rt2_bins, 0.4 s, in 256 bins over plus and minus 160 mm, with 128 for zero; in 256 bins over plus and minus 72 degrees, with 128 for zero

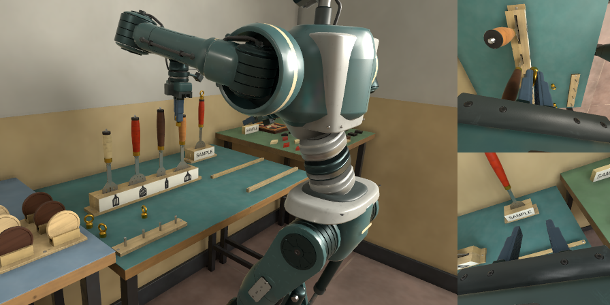R 474 -331 207, 87 -7 -50, -9 -100 0, 42. L 496 38 266, 0 0 -100, -95 30 0, 6. Base. Camera -373 782 502, 62 -72 -30, -75 -66 4

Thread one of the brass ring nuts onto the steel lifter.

0 128 128 128 128 128 128 157 162 96 160 127 128 170 254 128 128 128
